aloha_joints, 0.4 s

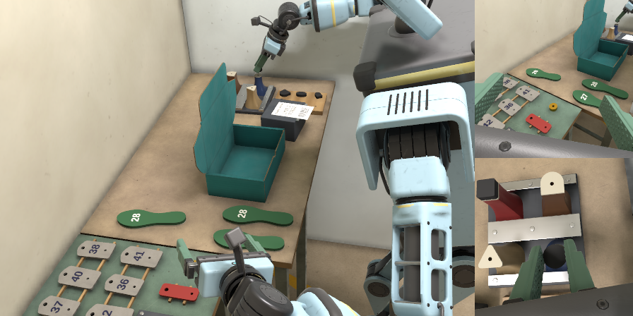R joints 79 76 -70 90 -100 52 5, 545 -515 112, 51 7 -86, 16 -99 1, 24. L joints 2 46 55 109 120 -87 114, 347 467 285, 59 -77 -25, -80 -54 -26, 110. Torso joints 474. Base. Camera 82 1049 934, 28 -76 -59, -95 -29 -8
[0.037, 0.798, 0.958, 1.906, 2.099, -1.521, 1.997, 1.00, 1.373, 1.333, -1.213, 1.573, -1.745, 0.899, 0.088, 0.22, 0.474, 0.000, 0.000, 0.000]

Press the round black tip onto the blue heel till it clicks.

[0.037, 0.798, 0.958, 1.906, 2.099, -1.521, 1.997, 1.00, 1.362, 1.321, -1.216, 1.558, -1.751, 0.884, 0.086, 0.00, 0.474, 0.000, 0.000, 0.000]
